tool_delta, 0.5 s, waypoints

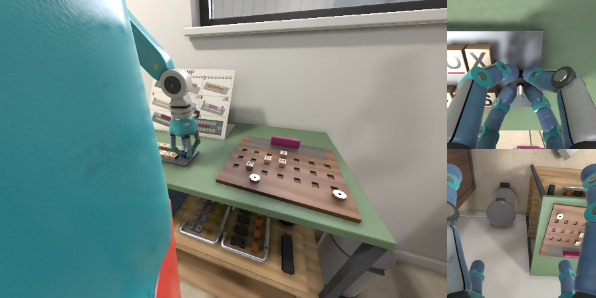R 377 -119 4, -1 100 0, -50 0 87, 126, tips 0 -73 123, 72 0 123, 0 72 123, -72 0 123. L -121 260 427, 0 100 0, 90 0 45, 12, tips 0 11 123, 13 0 123, 0 -15 123, -13 0 123. Base. Head 60 30. Camera 290, 0 50 87, 100 0 0

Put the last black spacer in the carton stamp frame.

R500499500500500500500 L498508468500500500526t500516500i515500500m500486500r485500500 B500500500 E499500
